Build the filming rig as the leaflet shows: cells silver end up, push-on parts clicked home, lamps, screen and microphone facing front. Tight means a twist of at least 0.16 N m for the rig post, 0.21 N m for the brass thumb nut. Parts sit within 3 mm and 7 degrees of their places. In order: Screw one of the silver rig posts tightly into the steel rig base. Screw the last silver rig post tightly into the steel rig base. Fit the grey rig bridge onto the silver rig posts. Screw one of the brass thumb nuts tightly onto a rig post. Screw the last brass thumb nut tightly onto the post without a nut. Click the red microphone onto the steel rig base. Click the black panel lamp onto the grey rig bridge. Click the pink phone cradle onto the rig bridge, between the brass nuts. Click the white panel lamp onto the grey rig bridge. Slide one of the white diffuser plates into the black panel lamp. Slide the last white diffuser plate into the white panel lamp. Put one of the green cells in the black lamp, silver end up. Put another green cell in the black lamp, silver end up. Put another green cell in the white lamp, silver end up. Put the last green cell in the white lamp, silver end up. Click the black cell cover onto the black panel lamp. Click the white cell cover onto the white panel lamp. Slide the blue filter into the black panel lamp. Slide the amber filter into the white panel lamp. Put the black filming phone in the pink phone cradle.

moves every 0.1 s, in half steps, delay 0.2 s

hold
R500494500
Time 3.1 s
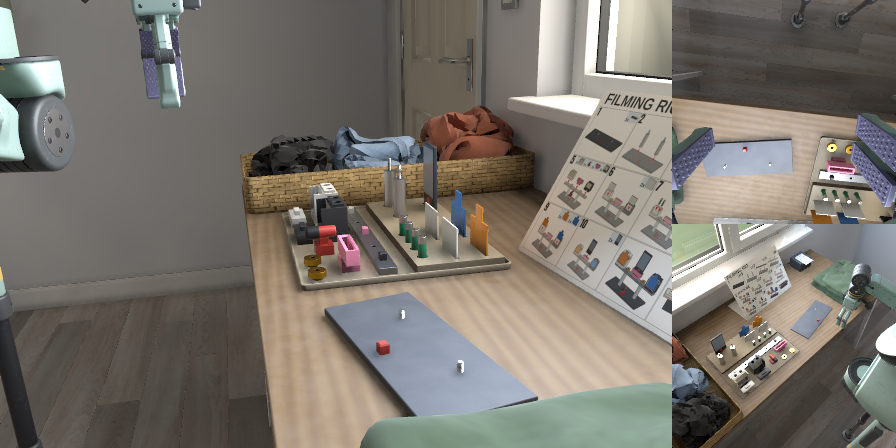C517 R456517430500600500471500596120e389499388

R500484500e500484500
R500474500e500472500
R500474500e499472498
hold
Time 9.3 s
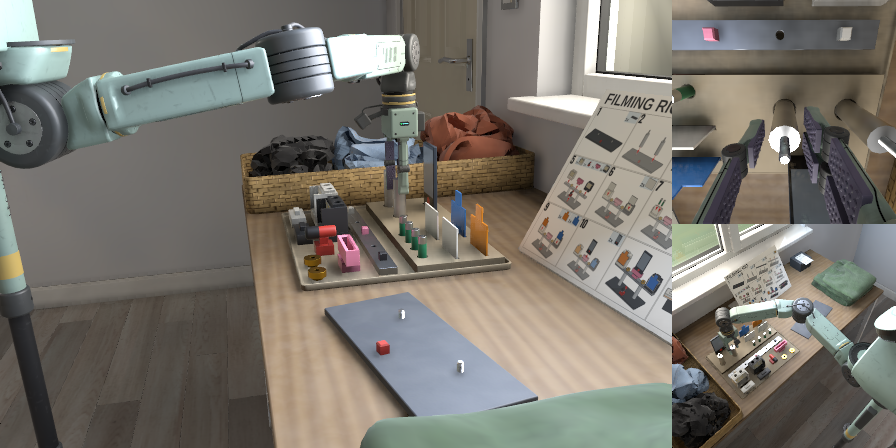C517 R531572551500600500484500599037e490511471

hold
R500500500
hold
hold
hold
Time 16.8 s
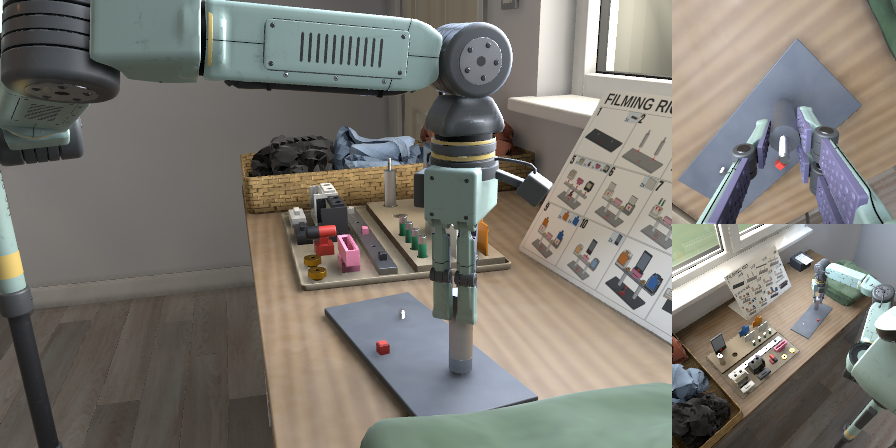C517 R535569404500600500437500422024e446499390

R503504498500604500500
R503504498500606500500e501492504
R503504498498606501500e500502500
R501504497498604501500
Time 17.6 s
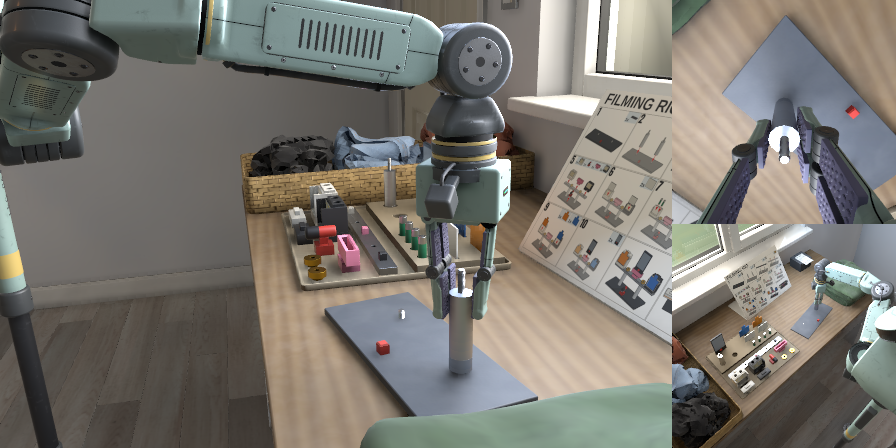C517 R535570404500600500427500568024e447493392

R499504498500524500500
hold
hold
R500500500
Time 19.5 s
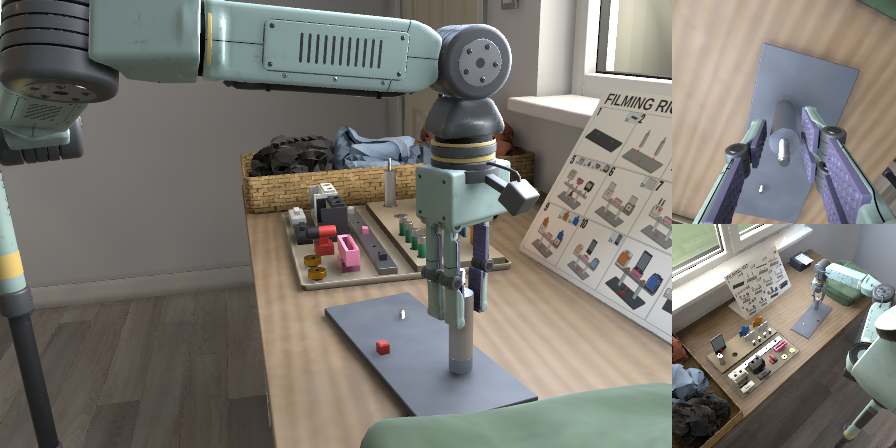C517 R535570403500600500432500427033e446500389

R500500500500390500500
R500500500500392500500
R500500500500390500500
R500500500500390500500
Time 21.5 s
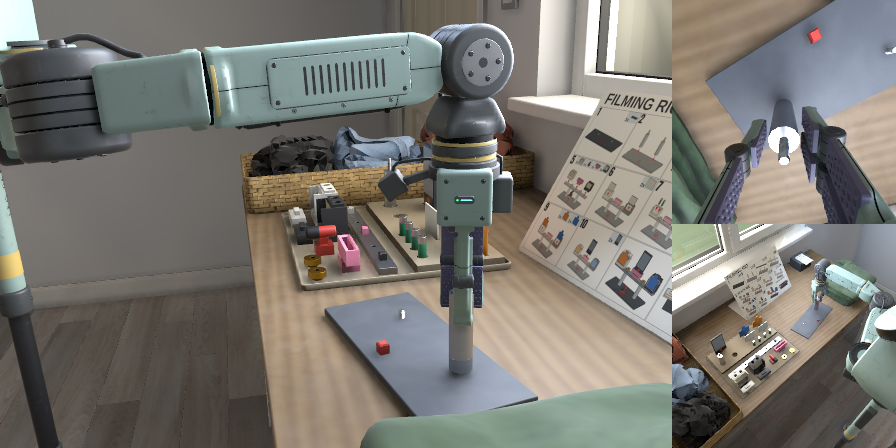C517 R535570403500600500514500599033e447513386

R500500500500518500481
R500500500500538500500
R500500500500568500500
R500500500500594500500
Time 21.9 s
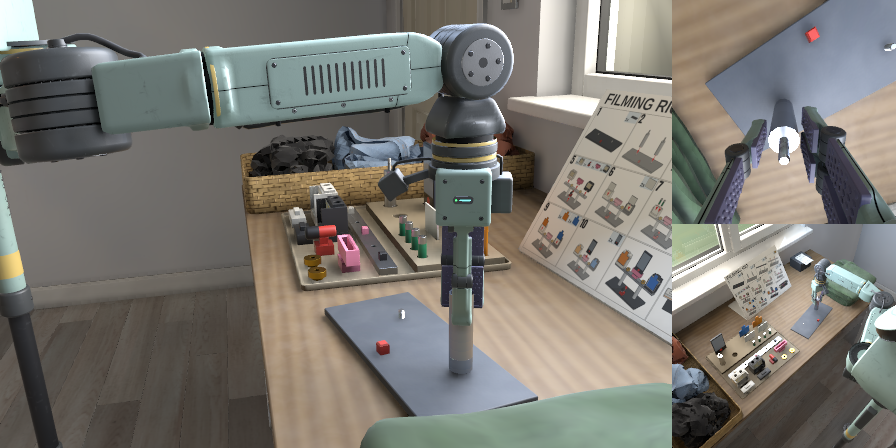C517 R535570403500600500527500596028e447513386

R500500500500610500500
R501500502500612500500
R501500502500612500500
R501500502500610500500
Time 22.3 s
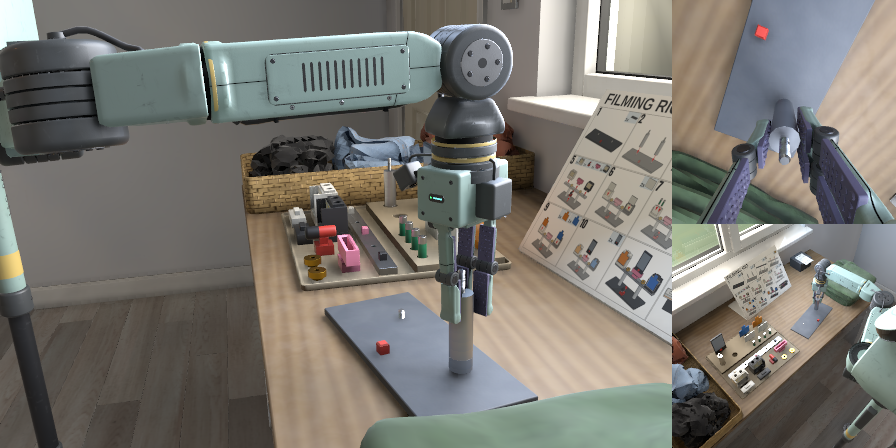C517 R535570403500600500586500551024e446511386

R501500502500610500500
R501500502500610500500
R503500501500612500500
R503500501500608500500
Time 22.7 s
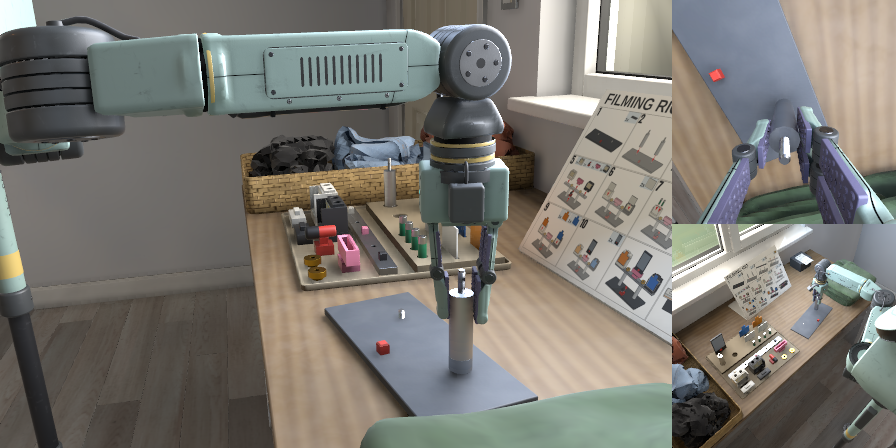C517 R535570403500600500596500471024e446508387

R503500501500612500500
R503500501500614500500
R503500501500614500500
R503500501500612500500
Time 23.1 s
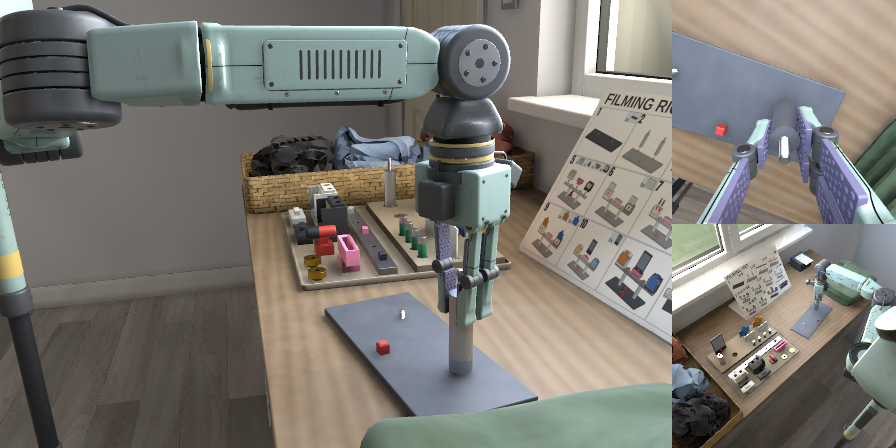C517 R535570403500600500545500411024e446505387

R503500501500612500500
R504500499500612500500
R504500499500610500500
R502500499500608500500
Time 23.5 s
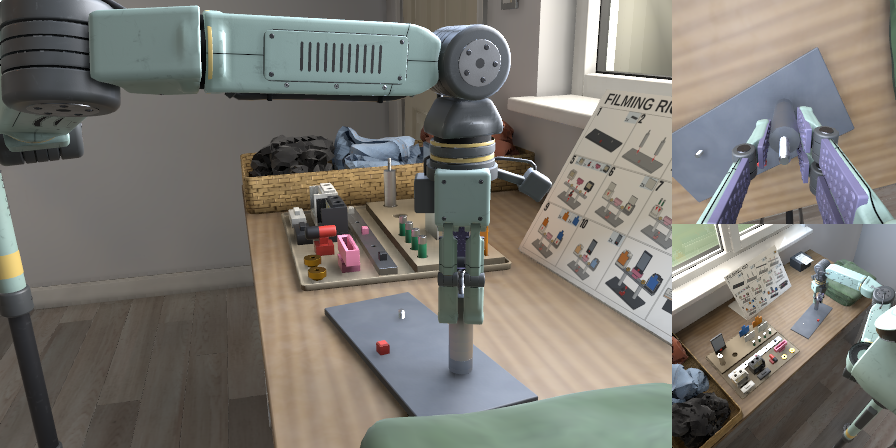C517 R535570404500600500463500407024e446502389

R502500499500612500500
R502500499500612500500
R502500499500610500500
R502500499500610500500
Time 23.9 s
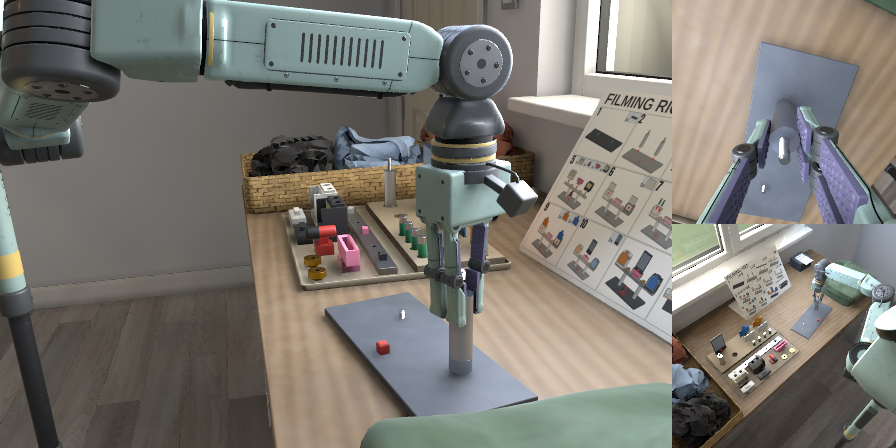C517 R535570404500600500407500463024e446498390

R502500499500610500500
R502500499500612500500e503484508
R502500499498614501500
R500500500498602501500
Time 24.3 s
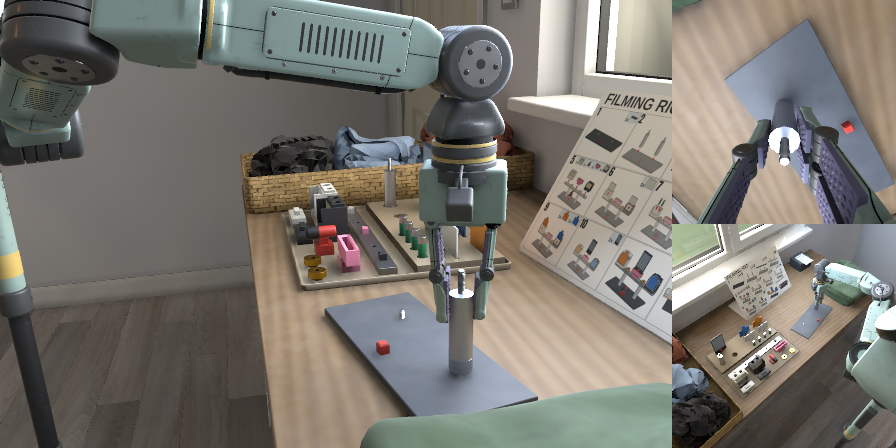C517 R535570404500600501410500544024e447494392

R500500500500566500500
R500500500500522500500
R500500500500504500500
hold
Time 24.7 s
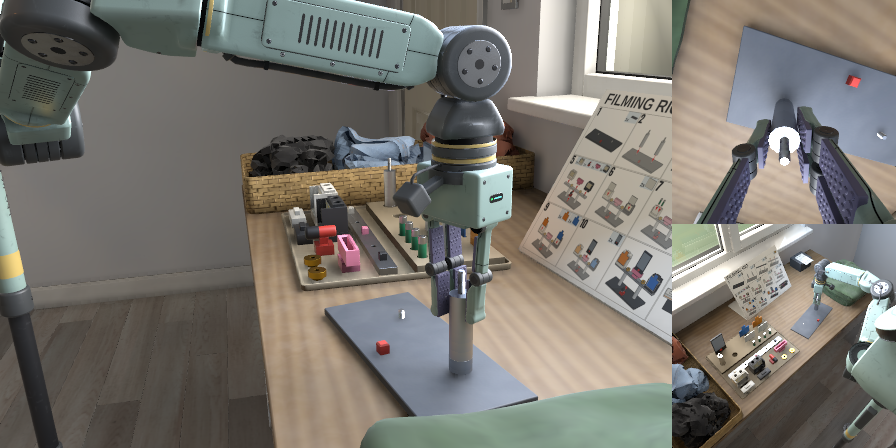C517 R535570403500600500441500581024e447491393

R500500500500496500510
R500500500500478500509
R500500500500454500500
R500500500500424500500
R499502498500402500500
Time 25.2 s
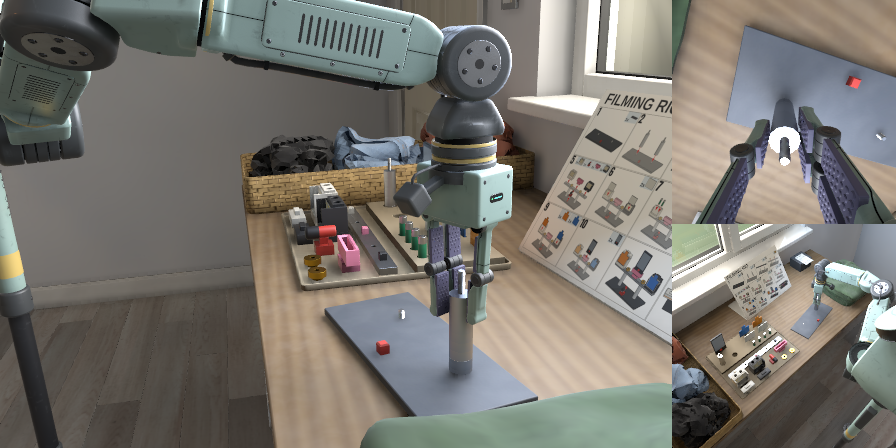C517 R535570403500600500433500574033e447492393

R500500500500392500500
R500500500500392500500
R500500500500390500500
R500500500500390500500
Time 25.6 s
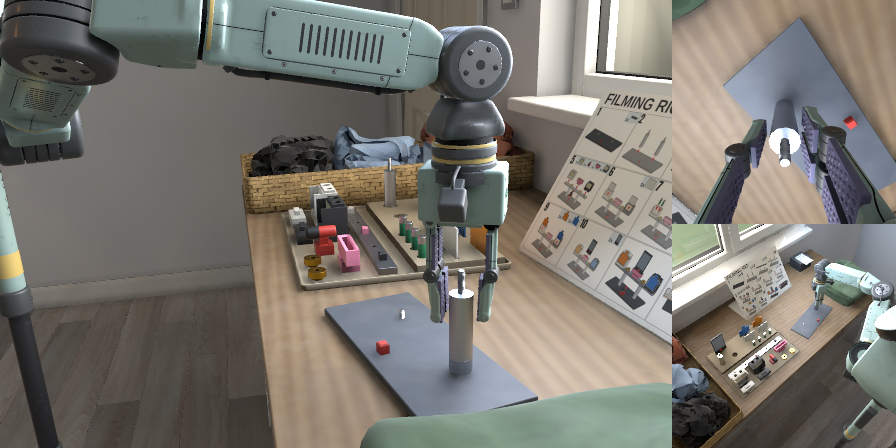C517 R535570404500600500400500501033e447496391

R500500500500390500500
R500500500500390500500
R500500500500388500500
R500500500502390499500
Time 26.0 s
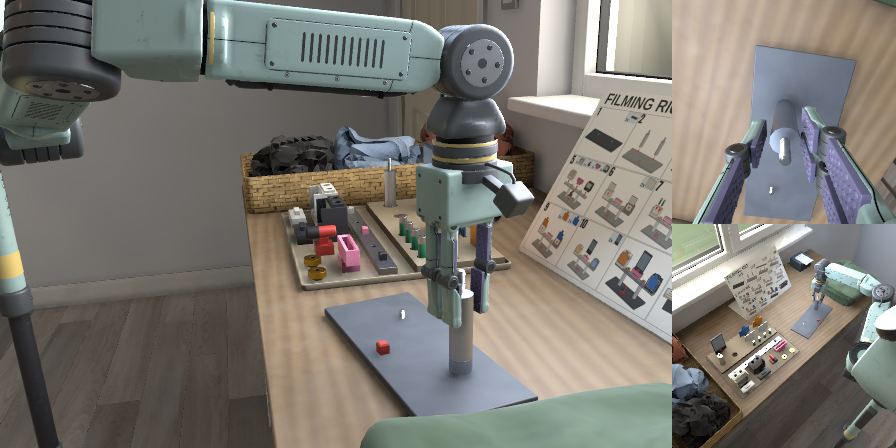C517 R535570403499600500424500435033e447501389

R500502500502390499500
R500500500499388498500
R500500500499390498500
R500500500500390500500
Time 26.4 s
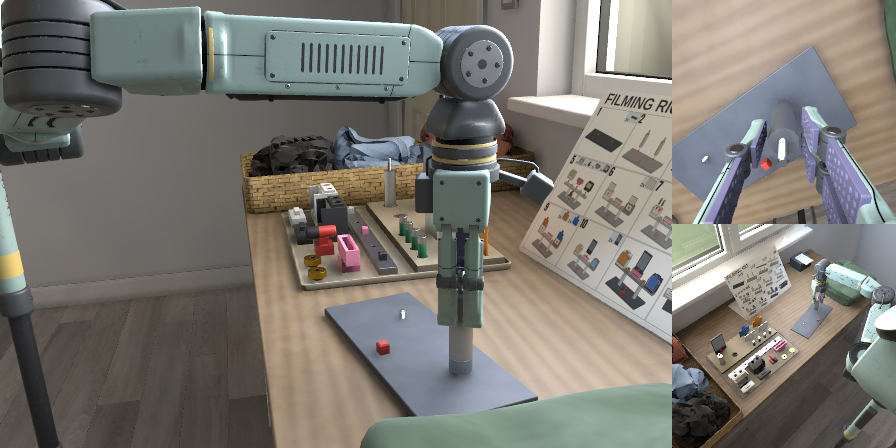C517 R535570403500600500495500400033e446504388

R500500500500390500500
R500500500500392500500
R500500500500390500500
R500500500500390500500
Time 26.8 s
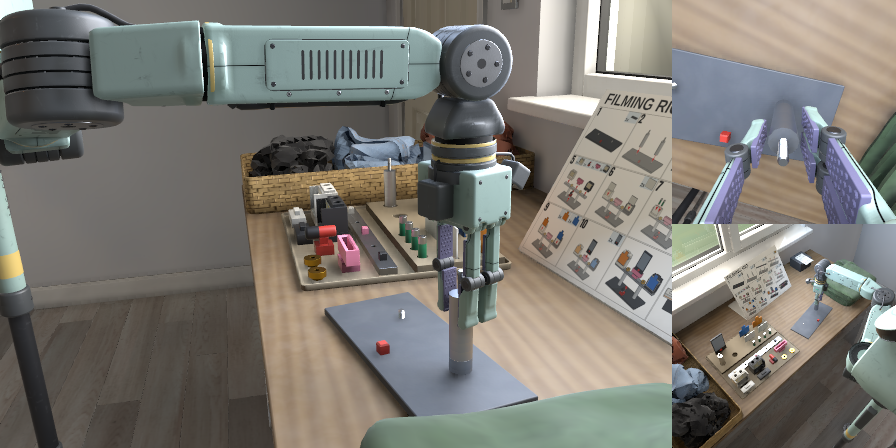C517 R535570404500600500569500428033e446507387

R500500500500390500500
R500500500500392500500
R500500500500390500500
R500500500500392500500
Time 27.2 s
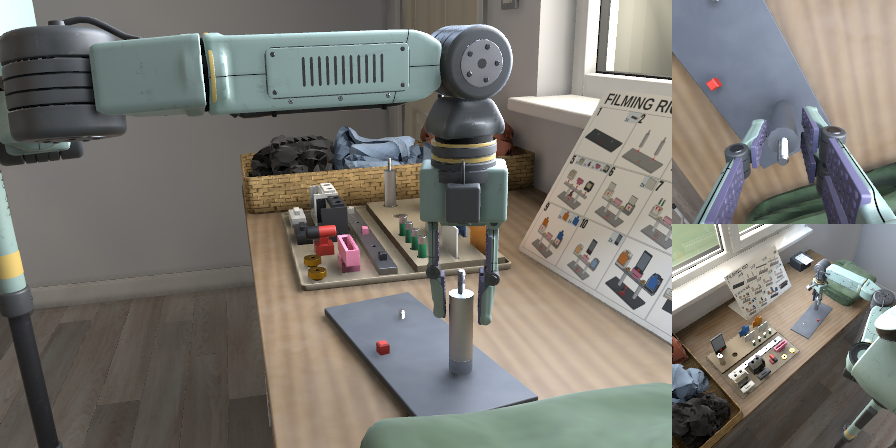C517 R535570404500600500600500502033e446510387

R500500500500390500500
R500500500499388498500
R500500500499390498500
R500500500500398500500
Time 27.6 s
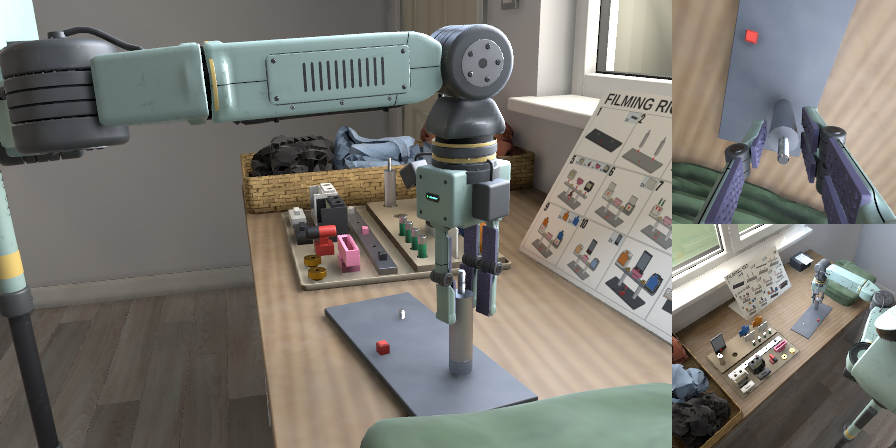C517 R535570404500600500567500574033e446512386

R500500500500436500500
hold
hold
hold
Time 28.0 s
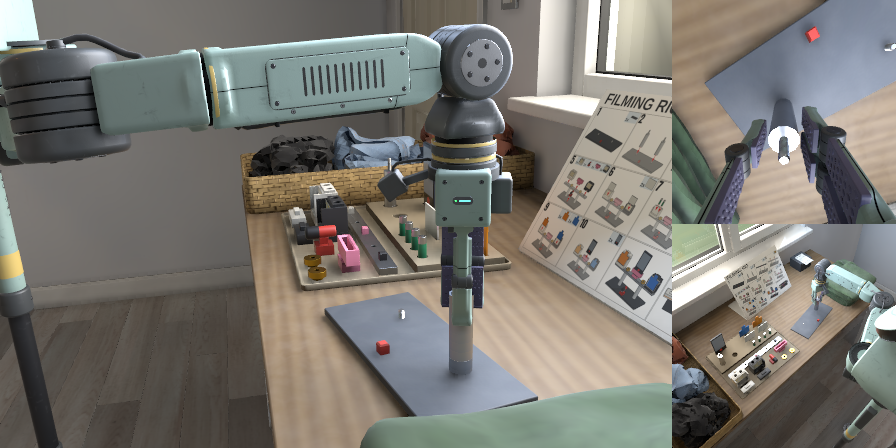C517 R535570403500600500514500599033e446513386

R500500500500516500481
R500500500500538500500
R500500500500570500500
R500500500501596502500
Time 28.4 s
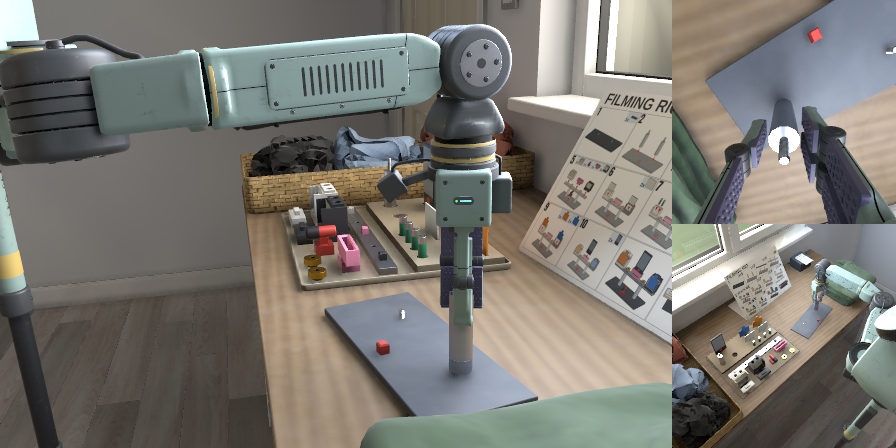C517 R535570403500600500522500598031e446513386

R500500500501608502500
R501500502500610500500
R501500502500612500500
R501500502500610500500
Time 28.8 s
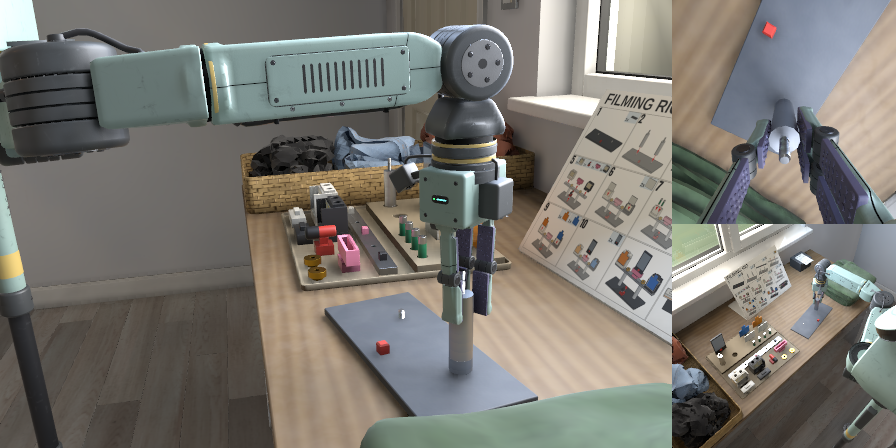C517 R535570403500600500580500559024e446511386

R501500502500612500500
R501500502500610500500
R503500501500610500500
R503500501500610500500
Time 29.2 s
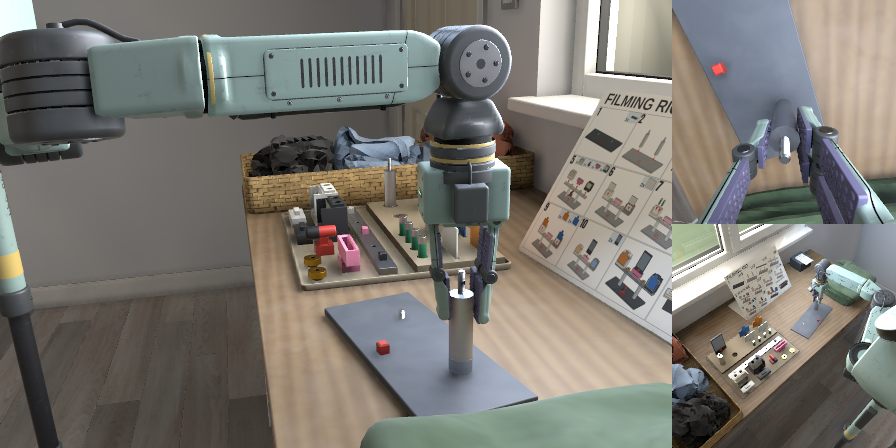C517 R535570403500600500598500482024e446508387

R503500501500612500500
R503500501500610500500
R503500501500612500500
R503500501500612500500
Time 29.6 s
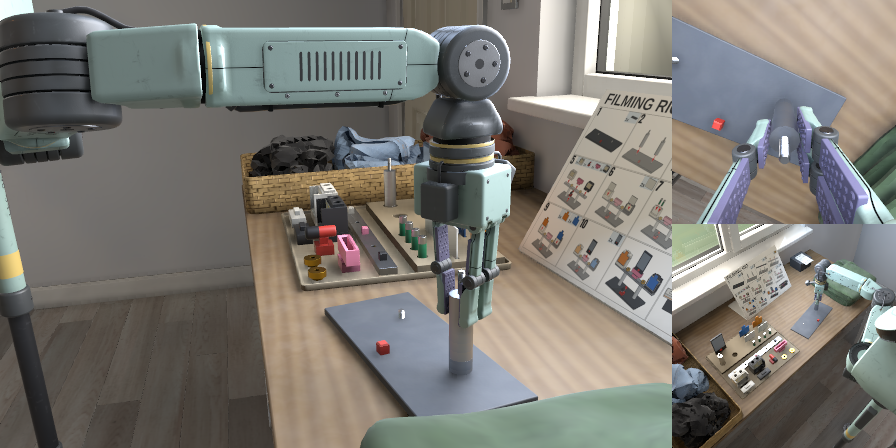C517 R535570403500600500554500416024e446506387

R503500501500610500500
R504500499500610500500
R504500499500610500500
R503500498500612500500
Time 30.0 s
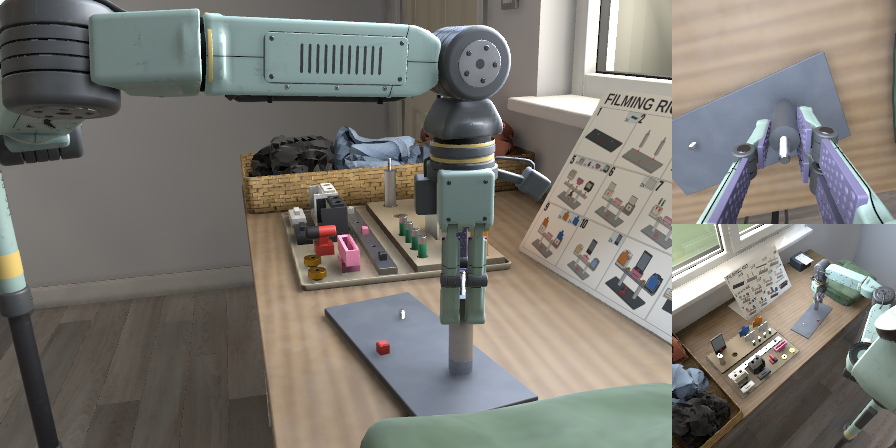C517 R535570404500600500474500403024e446502389

R502500499500612500500e499490503
R502500499499610498500
R502500499499610498500
R502500499500610500500
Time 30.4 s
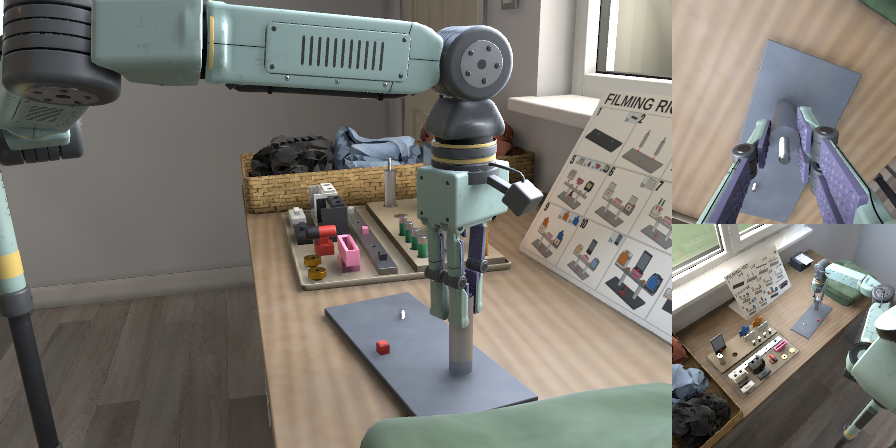C517 R535570404500600500411500454024e446499389

R502500499500612500500
R502500499500612500500
R502500499500610500500
R500500500500602500500
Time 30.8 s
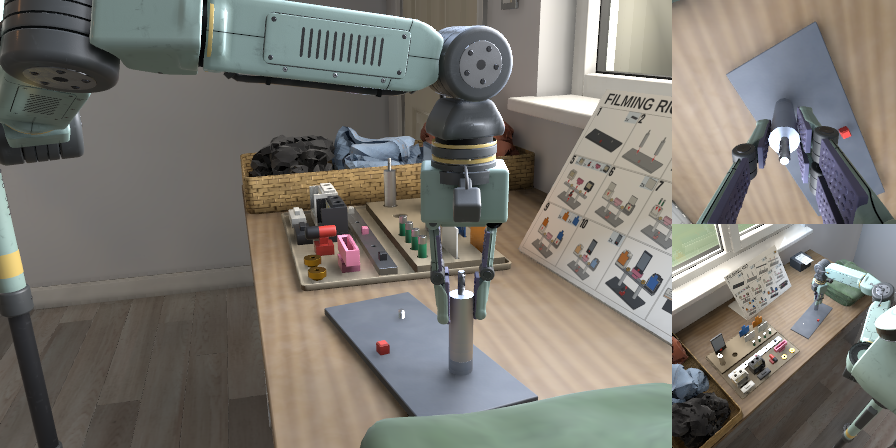C517 R535570404500600500406500534024e447495391

R500500500500564500500
R500500500498524501500
hold
R500500500500500500500
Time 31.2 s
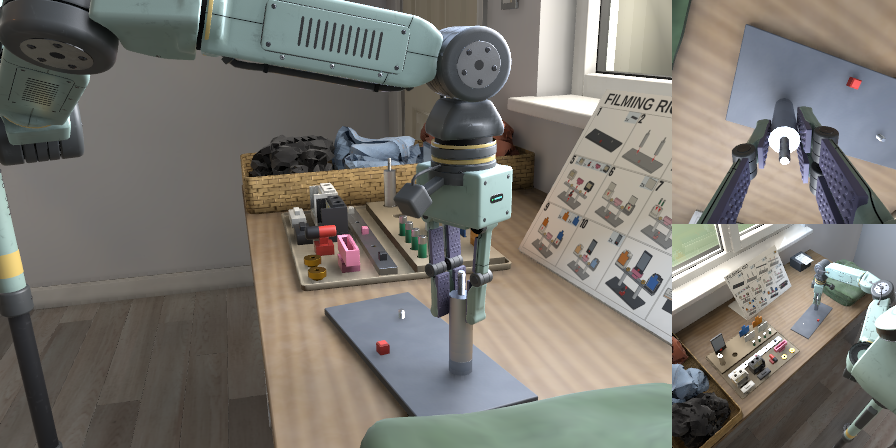C517 R535570403500600500441500581024e447492393

R500500500500496500510
R500500500500478500509
R500500500500454500500
R499500498500426500500
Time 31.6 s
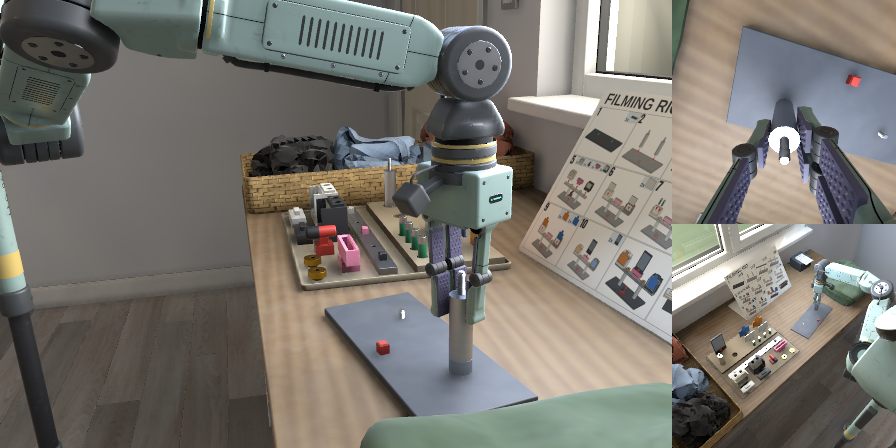C517 R535570404500600500436500577028e447492393

R500500500500404500500
R500502500500392500500
R500500500500390500500
R500500500500390500500
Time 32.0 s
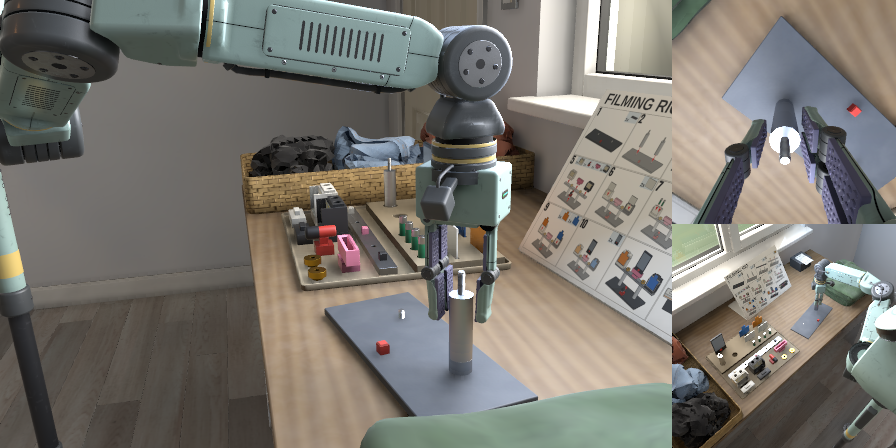C517 R535570404500600500405500531033e447496391

R500500500500390500500
R500500500500390500500
R500500500500388500500
R500500500500390500500
